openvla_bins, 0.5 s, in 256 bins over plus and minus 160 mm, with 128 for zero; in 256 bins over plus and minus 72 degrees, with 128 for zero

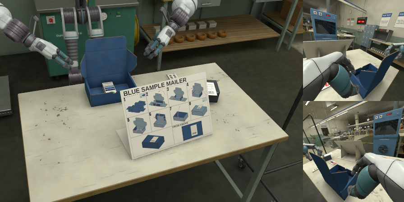R -414 -193 1485, 47 39 79, 65 45 -61, 39, tips 21 28 154, 30 88 155, 6 87 155. L -20 -262 1619, -71 59 39, -1 -56 83, 39, tips 21 -28 153, 30 -88 155, 6 -87 154. Base. Camera 1019, 8 -78 -62

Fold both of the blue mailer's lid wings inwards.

136 141 160 135 154 144 83 128 128 128 128 128 128 128 128 128 107 146 150 135 99 117 82 128 128 128 128 128 128 128 128 128 128 128 128
